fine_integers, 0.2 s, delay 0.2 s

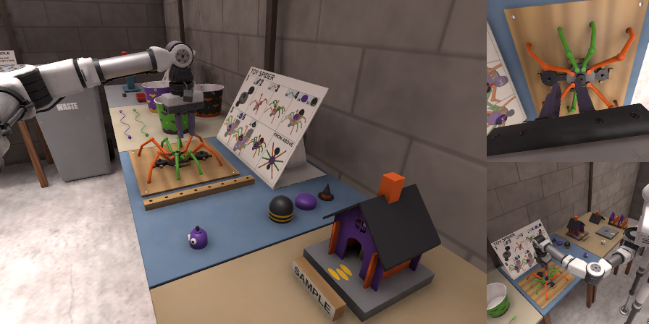R 744 263 110, 1 0 -100, -99 15 -1, 25. Base. Camera 315 -437 414, 62 64 -45, 72 -69 1
74366,26260,11007,-20352,23790,-56,2510,0,0,0

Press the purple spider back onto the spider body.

77183,14638,10968,-17911,25727,-87,7030,6,19,1
